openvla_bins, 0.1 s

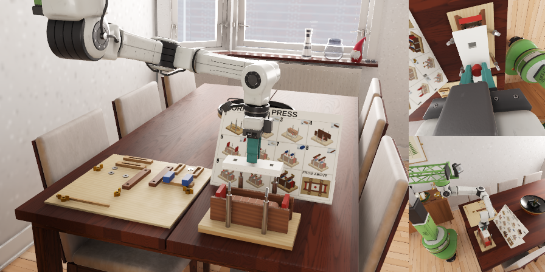R 137 57 1245, -2 94 33, -32 31 -90, 23. Base. Camera 694, 2 -94 -33

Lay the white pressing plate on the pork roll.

128 142 133 128 128 128 2 128 128 128
